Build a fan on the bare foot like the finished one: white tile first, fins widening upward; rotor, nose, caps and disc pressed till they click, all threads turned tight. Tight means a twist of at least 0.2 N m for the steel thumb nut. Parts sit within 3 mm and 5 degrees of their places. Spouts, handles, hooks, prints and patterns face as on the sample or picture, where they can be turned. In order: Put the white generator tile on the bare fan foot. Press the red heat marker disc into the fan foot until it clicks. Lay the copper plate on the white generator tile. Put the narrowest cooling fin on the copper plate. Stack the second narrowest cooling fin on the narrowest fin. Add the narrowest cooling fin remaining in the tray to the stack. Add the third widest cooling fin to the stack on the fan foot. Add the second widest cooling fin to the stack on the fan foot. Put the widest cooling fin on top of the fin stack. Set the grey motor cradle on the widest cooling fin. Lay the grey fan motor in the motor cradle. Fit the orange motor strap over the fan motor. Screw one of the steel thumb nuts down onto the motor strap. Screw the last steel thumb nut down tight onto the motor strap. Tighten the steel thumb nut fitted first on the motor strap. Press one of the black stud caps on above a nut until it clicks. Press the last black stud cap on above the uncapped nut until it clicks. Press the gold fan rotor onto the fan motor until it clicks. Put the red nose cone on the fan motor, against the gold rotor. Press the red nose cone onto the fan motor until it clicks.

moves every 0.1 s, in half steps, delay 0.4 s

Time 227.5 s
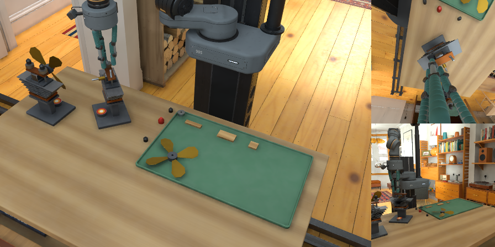C542 R440673517500600500558500418024e479573552

R498500498500476500510
R498500498500450500500
R498500498498424500500
R500500500498404500500
R500500502498396500500
R500500502500394500500
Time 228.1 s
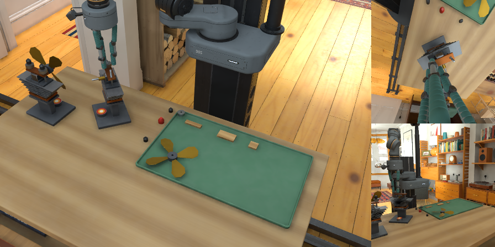C542 R440673517500600500568500426027e479573552

R500500500500394500500
R500500498498396500500
R500500500498394500500
R500500502498394500500
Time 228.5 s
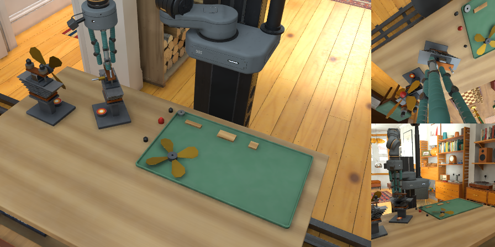C542 R439673517500600500599500489035e478573553

R500500500498394500500
R500500498500394500500e495506507
R500500500500394500500
R502500502498396498500
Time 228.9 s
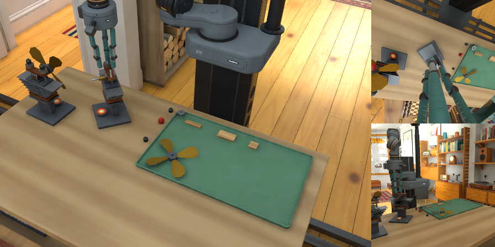C542 R439673517500600500570500572035e478574554

R500500500498394498500
R500500498500394500500
R500500500500396500500
R500500502498396500500
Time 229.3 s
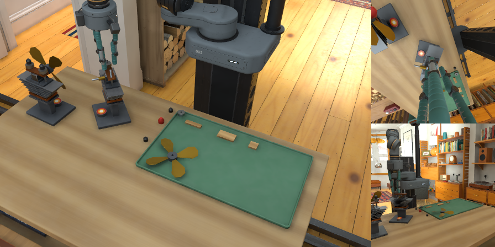C542 R440673517500600500497500600035e477575555

R500500500498394500500
R500500500500394500500
R500500500500396500500
R500500500500394498500
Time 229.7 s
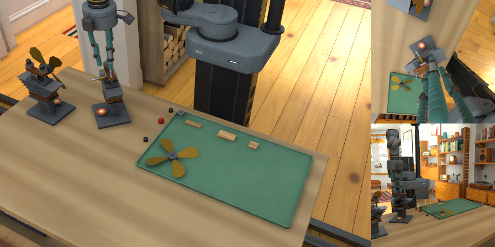C542 R440673517500600500433500574035e477575555

R500500500500394498500
R500500500498394500500
R500500500498394500500
R500500500500394500500
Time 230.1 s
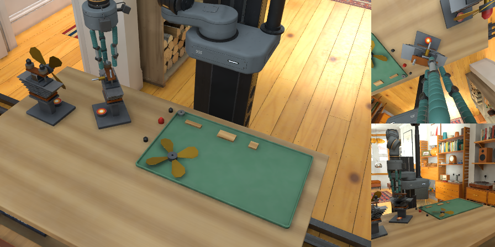C542 R440673517500600500400500493035e477575555

R500500500500396500500e497508504
R500500500500396500500
R500500502498394500500
R498500500498402500500
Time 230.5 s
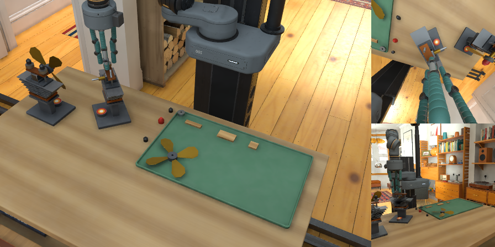C542 R440673517500600500429500429035e477575556

R498500500500440500500
R500500500500480500500
hold
R500500500500500500500
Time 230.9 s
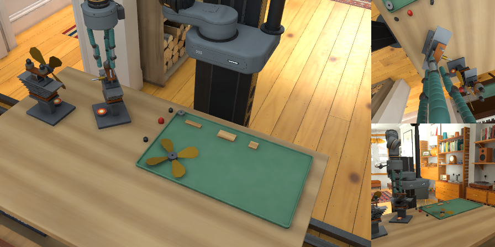C542 R440673517500600500501500400035e477576556

hold
R500500498500504500484
R500500500500524500500
R500500500500546500500
R500500500500574500500
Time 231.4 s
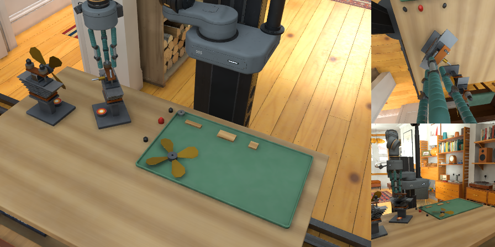C542 R440673517500600500519500402035e477576556

R500500498500596500500
R498500498502604500500
R498500498502608500500
R498500498500608500500
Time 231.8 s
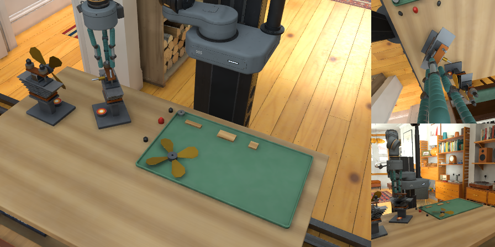C542 R440673517500600500493500400025e477576556

R498500498500606500500e497502504
R498500498502606500500
R498500498502606500500
R498500498502608502500
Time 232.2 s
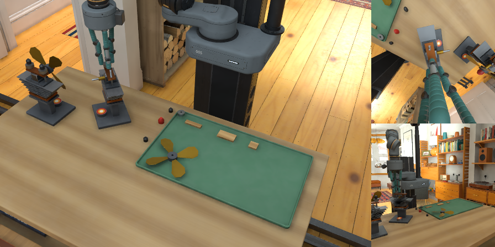C542 R440673517500600500431500428024e477575556

R498500498502608502500
R498500500500606500500
R498500500500608500500
R498500500502608500500
